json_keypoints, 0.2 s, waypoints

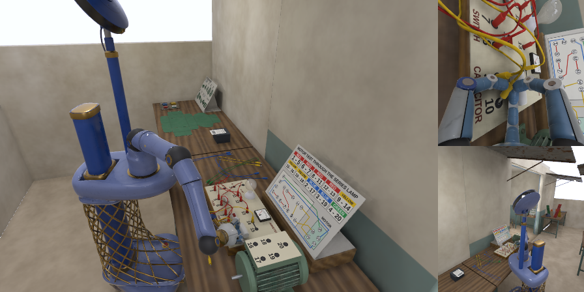R 530 -260 70, 43 74 -52, 88 -21 43, 6, tips 0 -13 131, 8 7 131, -5 8 130. Base. Camera 472 -1036 909, -3 88 -48, 100 3 1
{"arm": {"points": [478.6, -349.2, 131.7, 518.5, -257.4, 64.2, 541.6, -262.8, 75.5], "thumb": [0.0, -13.3, 131.4], "index": [8.3, 7.0, 130.6], "middle": [-5.0, 7.9, 129.9]}, "base": [0.0, 0.0, 0.000]}

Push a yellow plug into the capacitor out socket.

{"arm": {"points": [485.5, -347.0, 126.4, 527.1, -255.9, 59.7, 544.8, -259.9, 68.1], "thumb": [0.0, -2.2, 124.4], "index": [-2.1, -1.7, 121.5], "middle": [1.5, -0.7, 122.3]}, "base": [0.2, 0.0, 0.001]}
